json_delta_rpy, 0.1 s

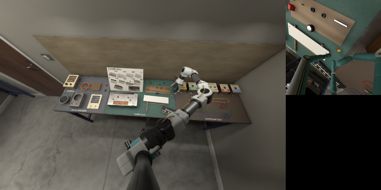R 287 -655 81, -13 42 -90, -68 -70 -23, 19, tips 0 -15 200, 14 8 146, -13 8 200. Base. Head -35 62. Camera 32 -51 1080, 38 -26 -89, -57 -82 -1

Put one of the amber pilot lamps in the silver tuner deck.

{"arm": {"position": {"x": -0.9, "y": -0.2, "z": -9.2}}}
